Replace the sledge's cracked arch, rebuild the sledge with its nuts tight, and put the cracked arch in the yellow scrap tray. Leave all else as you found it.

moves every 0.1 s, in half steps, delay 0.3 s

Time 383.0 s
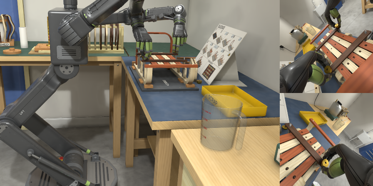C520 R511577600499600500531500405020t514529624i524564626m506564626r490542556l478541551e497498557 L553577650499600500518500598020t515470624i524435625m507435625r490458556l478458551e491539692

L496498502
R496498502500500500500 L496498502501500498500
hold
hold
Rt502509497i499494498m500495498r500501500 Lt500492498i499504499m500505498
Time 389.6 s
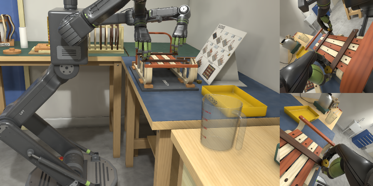C520 R511578600500600500518500402019t514529624i524562625m506565625r490542556l478542551e497498558 L553577649499600500532500595019t514470624i524436626m506437625r490458556l478458551e493538685

hold
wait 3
Rt501508498i500497499m500496498 L496498502500498500500t500492498i499506498m500504499
R497496501500494500500t500501500i500499500m500499500 L496498502500492500500t500499500i500501500m500501500
R497496501500470500500t500498500i500502500m500502500 L498500503500470500500t500502500i500498500m500498500
R497496501500446500500t500496500i500504500m500504500 L496500502500446500500t500503500i500496500m500496500e474504584
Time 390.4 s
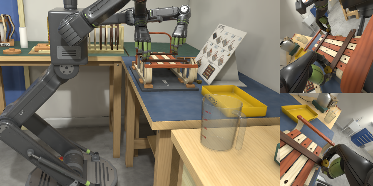C520 R511578600499600500518500402019t514529624i524562625m506565625r490542556l478542551e497498558 L553577649499600500532500595019t514471624i524436626m506437625r490458556l478458551e493538685

R496496499500436500500t500495500i500507500m500506500r500499501l500499501 L493498503500436500500t501506500i500493500m500493500r500501501l500501501
R497498498501430498500t500495500m500504500r500497503 L494496501500428500500t501505500m500494500r500503503
R498498499501418498500t500498500r500499506l501498505e492496448 L498498499501416498500t501503500i499497499m500496499r500501506l501502505e456480574
R498498499500410500500r500500505l501499503 L499498497499408497500i499500499m500499499r500501505
R498498496500412500500r500500503l501499505 L497496498498410499500m500501500l500501503e462456544
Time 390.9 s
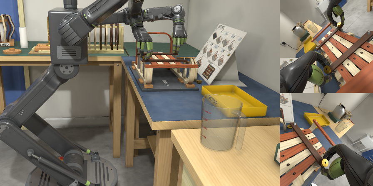C520 R510577601500600500562500421032t515523624i524569625m507571625r490541557l478541552e496497551 L553577650499600501485499599033t514477624i524429626m506429626r490459557l478459551e486539704

R498498496500418500500r500500502l500499504 L495496497498418499500r500500502l500501503
R498498496500422500500r500500502l500499504e484522417 L498496496498422499500r500500502
R498498496500422500500r500500502l500500502 L498496496498420499500r500500502
R498498499500422500500r500500502 L498498496500420500500r500500502l501500502
R498500499500422500500r500500502e473538416 L498498496500420500500r500500502e513476470
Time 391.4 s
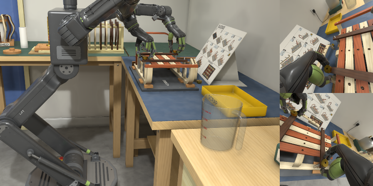C520 R510577600499600500598501483033t515523624i524570625m507571625r490540563l478539558e494500535 L553577650500600501423499563034t515478624i523429625m506429625r490460563l478461557e478530714

R499500497502420501500e466534423 L498498499500418500500e522494464
R498498499502418501500 L500496500498418499500
R498498499501420498500 L498496499498418499500
R498498499501422498500 L498498499500420500500
R500498500500424500500 L498498499500424500500e528488432
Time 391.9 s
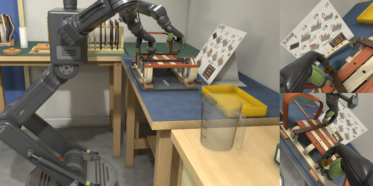C520 R510577600499600500580501560033t515523624i524570625m507571625r490540566l478539559e485511510 L553577649500600500401500486034t515478624i523429625m506429625r490460566l479461559e480520706

R502498501500424500500e513556485 L498498499500424500500
R499498502501420498500e528578495 L499498502500420500500
R498500499501416498500e538586509 L499500502499416502500
R499500502498412499500e547580527 L497498501499414502500
R498498503498406499500e552564545 L497496501500410500500
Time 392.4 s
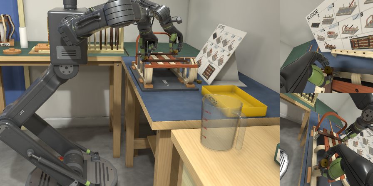C520 R511577600499600500519500598033t515523624i524570625m507571625r490540566l478539559e487526503 L553577649501600500437500422034t515478624i523429625m506429625r490460566l479461559e488518688

R498498503500404500500 L499498502501408498500e526556413
R498498503502430501500 L499498502500430500500
R498498503501468498500 L495502504
L495498504500494500500
L494496501
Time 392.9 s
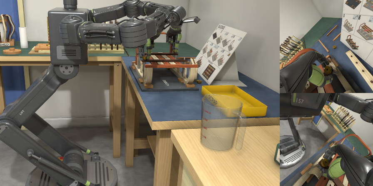C520 R511577600498600500444499583033t515523624i524570625m507571625r490540566l478539559e498539514 L554577649500600500511500401034t515478624i523429625m506429625r490460566l479461559e493527667

L497496501
hold
hold
hold
R498500503 L498500503
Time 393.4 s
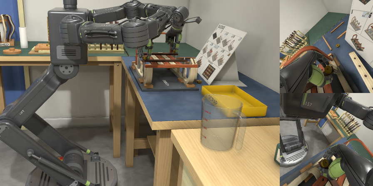C520 R511577600500600500441499581033t515523624i524570625m507571625r490540566l478539559e499540514 L553577649500600500513500401034t515478624i523429625m506429625r490460566l479461559e494528666

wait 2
Rt500501500i500499500m500499500 Lt500499500m500501500
Rt500512500i500488500m500488500 L498498503t500488500i500511500m500512500
R498498503500502500500 L498498503500502500500
Rt500508500i499494500m500492500 Lt500489500i500511500m500506500
R497500501500508500500t501503498i499500498m500501498r500500499 L497498501500508500500t501497498i500498499m500501498
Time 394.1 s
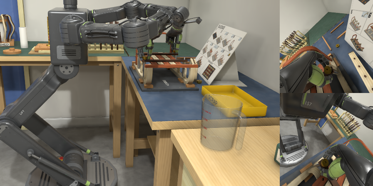C520 R511578600500600500441500581031t515524624i524569625m507570625r490540566l478539559e499540515 L553577649500600500513500401032t515477624i523429625m506430625r490460566l479461559e494528666

R498500499500540500500t501509496i498498498m499499497r500500497l501500498 L497500501500540500500t501492497i499499499m500503497r500499498l500499498
R497500501499574502500t502513496i499495498m499496497 L498500503500574500500t501487495i499502498m500506496r500500497l500500497
R496496502500586500500t502511497i499493498r500500497l501500497e458474452 L495498504500586500500t500489497i499504499r500500497l501500497
R496496502500586500500t502511497i499491498m500493498r500500497 L495496504498586499500t499488497m500507498r500500497l501500497e480476579
R496498502500586500500r500500497l500500498 L497496505498586499500r500500497
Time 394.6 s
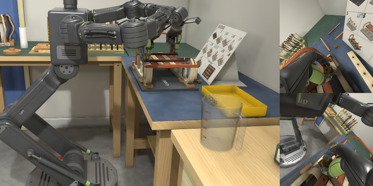C520 R511578600499600500460500592020t514530624i524566625m506565625r490540564l479539558e495539509 L554577649499600500491500400021t516471624i523435625m506435625r490459565l479461558e492525675

R496498502500584500500t502512497m500494498r500500497l500500498 L498498503500582500500r500500497l500500498
R496498502500584500500r500500497l500501498e489470498 L498498503500582500500r500500497l500500498e473498571
R498498503500584500500 L499498504498582499500
R498498503500584500500t503512497r500501498l500501498e515462527 L498498506498582499500t498489496r499499498l500499498
R498498503500584500500 L499498504500584500500
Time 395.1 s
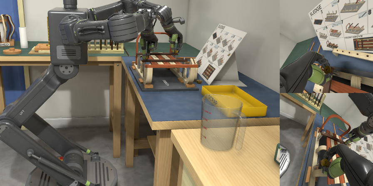C520 R511578600499600500537500593019t514530624i524564625m506564625r490540560l479539555e488531503 L553577649500600501423500437020t517470624i523436625m506436625r491460560l479461554e486521696

R498498503500584500500e534454560 L499498504500584500500e473516554
R498498503499584502500r500501499l500501498 L499498504497584501500t497489497r500499498l500499499
R498498503499584502500 L499498504497584501500e483528535
R498498503497584501500 L499498504498582499500
R498498503497582501500t504513496i499493498r499501499e531466592 L499498504500580500500t497489497r500498499l500499500
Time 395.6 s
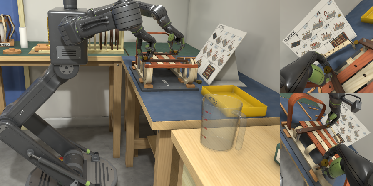C520 R511578600499600501588500547019t513529624i524564625m506564625r490541557l479541552e492522511 L553578649500600501400500502020t517470624i523435625m506436625r490459558l479460552e480525709

R498498503497584501500 L499498504499580502500e511534495
R496498502499586502500e505448591 L499498504499584502500
R496498502499588502500e487428590 L501498503500588500500
R498498503499592502500e478432589 L501498503497592501500
R498498503499588502500e476446578 L501498503497586501500
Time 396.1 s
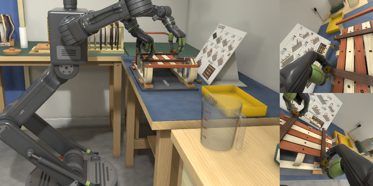C520 R511578600499600501596501471019t514530624i524564625m506564625r490542556l478542551e501513534 L553578649499600501430499572020t516470624i523435625m506435626r490457556l478458551e479533714

R499498502500576500500 L499498502499574502500
R497498501500566500500 L498498499502566501500
R497498501499560502500e505504528 L498500499502560501500
R497498501499540502500 L497498501500540500500
R497498501500516500500 L496498499500518500500
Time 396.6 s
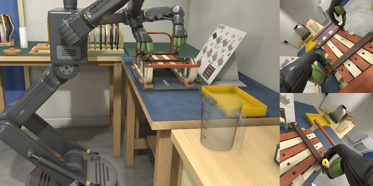C520 R511578601500600500541500409019t514530624i524564625m506564625r490542556l478542551e497499556 L553578650499600500508500600020t515470624i523435625m506434626r490457556l478458551e491539694

hold
hold
hold
hold
hold
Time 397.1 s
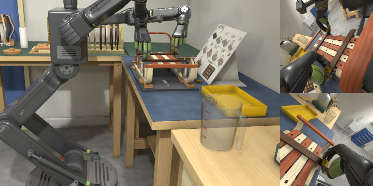C520 R511578601500600500518500402019t514530624i524564625m506564625r490542556l478542551e497499558 L553578650499600500532500595020t515470624i523436625m506435626r490457556l478458551e493538684

R498496499 L495498497
hold
Lt497493498i500502499m500506497
Lt497494498i500501499
Lm500505498
Rt502508498i499495498m500497499 L497496498t499495499m500503499
Rt500501500i500499500m500499500 L497496498500498500500t500499500i500500501m500501500
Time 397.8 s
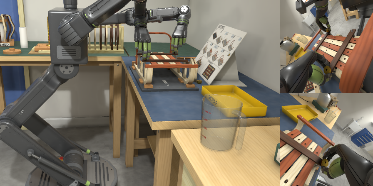C520 R511578601500600500518500402019t514530624i524564625m506564625r490542556l478542551e497499558 L553578650499600500532500595020t514471624i523436625m506435625r490457556l478458551e493538684

R498496499500488500500t500498500i500502500m500502500 L497496498500488500500t501501500i500498500m500498500
R498498499500462500500t500496500i500504500m500504500 L498498499501462498500t500503500i500496500m500496500
R497498501500442500500t500496500i500505500m500505500 L497498501501442498500t500503500i500495500m500495500e471504589
R496498499500436500500 L494498501498434499500
R497498498500426500500m500502500r500500503l500499503 L496496499498426499500t500502500m500498500r500502504l501502502e460488579
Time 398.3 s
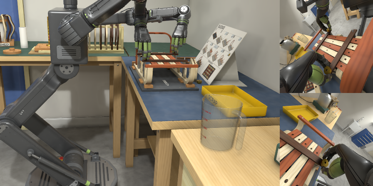C520 R511578600500600500525500403023t514527624i525566625m506565625r490542556l478542551e497498557 L553578649499600501525500597024t515473624i523435625m506434625r490457556l478458551e492539691

R498498499500414500500t501499500i499501500m500501500r500499504 L497498501500414500500l501502503
R497498498500410500500t501499500m500501500r500498507l501498506e490504430 L497496498500408500500i500499500r500502507l500502506e459462557
R498498496502414501500l500499504 L495496497498414499500l500501505
R498498496502420501500r500500504l500500503 L497496498498418499500t501501500r500500503
R498498496501422498500r500500502l500500502e484526417 L499498497498420499500r500500502l501500502e487446498
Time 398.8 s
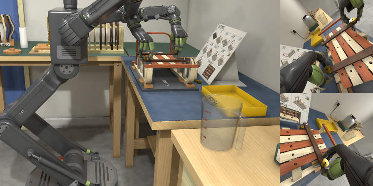C520 R511578601499600500582500443031t515524624i524571626m506570625r490541559l478541553e495498543 L553578650499600501455498590031t514476624i523430625m506429625r490459559l479460554e481534712

R498498499501422498500r500500502 L499498497500420500500r500500502
R498498499500422500500l501500501 L498496496499422502500l500500501
R499500497500420500500r500500501l501500501e469536418 L498498496500420500500r500500501l500500501e516486470
R499498497500420500500 L498498499500418500500
R498498499500420500500 L498498499498418499500
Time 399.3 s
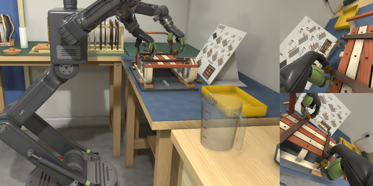C520 R511577600500600500600500509032t515524624i524571625m506570625r490540565l478540558e492504525 L553577649500600501409500540033t515477624i524430625m506429625r490459565l479461559e477523713

R498498499500420500500 L498496499500418500500
R498498499501422498500e485534465 L498498499500422500500
R500498500501424498500e499542477 L498498499500424500500
R499498502500424500500e516562487 L499498502500424500500
R499498502500420500500e532582500 L499498502500420500500
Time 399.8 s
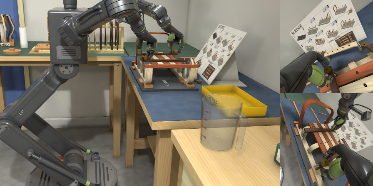C520 R511578600499600500561501579032t515524624i524571625m506570625r490540566l479540559e484516505 L553577649500600500409500460033t515477624i524430625m506429625r490459566l479461560e484518698

R500498500500414500500e541588514 L497500501500416500500
R500500500500408500500e549582534 L497498501500410500500
R498500503501406498500 L500496500500408500500
R497498505501408498500 L499498502500410500500e523558414
R498496503501440498500 L496498502500442500500
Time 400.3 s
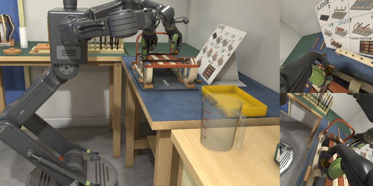C520 R511577599499600500490500600032t515524624i524571625m506570625r490540566l479540559e492536507 L553577649500600500462500408033t515477624i524430625m506429625r490459566l479461560e491520678

R496498502500478500500
L496496502500496500500
L494498501500500500500
hold
hold
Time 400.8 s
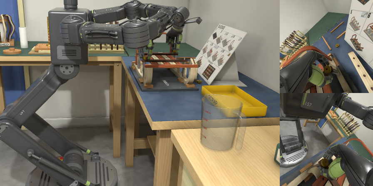C520 R511578600499600501440499580032t515524624i524571625m506570625r490540566l479540559e499540514 L553577648500600500514500401033t515477624i524430625m506429625r490459566l479461560e493528665

L499498504
hold
R498498503
hold
hold
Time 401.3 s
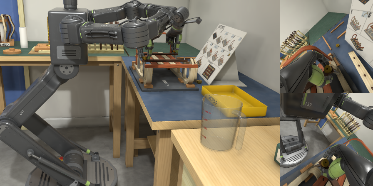C520 R511578600499600500441499580032t515524624i524571625m506570625r490540566l479540559e499540514 L553577648500600500513500401033t515477624i524430625m506429625r490459566l479461560e494528666

hold
Rt500509500i500489500m500490500 Lt500490500i500509500m500511500
R498496503500502500500t500511500i500488500m500488500 L497498505500502500500t500489500i500510500m500512500
Rt500510500i500491500m500489500 Lt500489500i500511500m500511500
R497498501498508499500t500501499i499499499m500499498 L497498501500508500500t500498499i500499500m500500499
R497500501498540499500t501508497i499497498m500498497r500500498l500500499 L498500499500540500500t501491497i499499499m500500498r500500498l500499498
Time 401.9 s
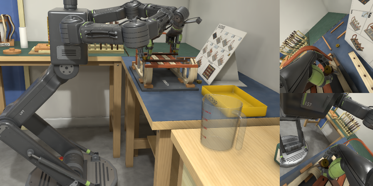C520 R511578600499600500441499581023t515528624i524565626m506566626r490540566l479540559e499540515 L553577649500600500513500401023t515472624i524434625m506434626r490459566l479461560e493528666

R498500499500574500500t502513495i499495497m500495496r500500497l500500497 L497500501500574500500t501486495i499503498m499504496r500500497l501500497
R497496501500588500500t502513496m499493497r500500497e456474448 L496498502498588499500t501489496i499506498l501500497
R496496502500588500500i499494498r500500497l501501498 L495498504498586499500t500488497i499509498m500508498r500500497l501499497
R496496502501586498500t502511497r500500497l501501498 L496498502500584500500r500500497l501500498e477484576
R496496502501584498500l501501498 L497496501500584500500m500507498r500500497l500500498
